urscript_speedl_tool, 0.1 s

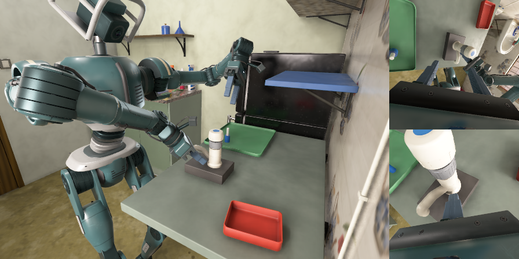R 28 349 614, 69 71 16, 23 0 -97, 0. L 135 162 758, -26 85 -46, -43 -53 -73, 70. Base. Camera 1308, 0 36 93, 100 0 0

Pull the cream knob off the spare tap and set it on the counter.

speedl(in_tool([0.000, 0.000, 0.000, 0.00, 0.00, 0.00]), a=5) # right
rq_move(254) # right
speedl(in_tool([0.022, 0.142, 0.104, 0.17, -0.26, 0.22]), a=5) # left
rq_move(93) # left
set_base([0.000, 0.000, 0.00])
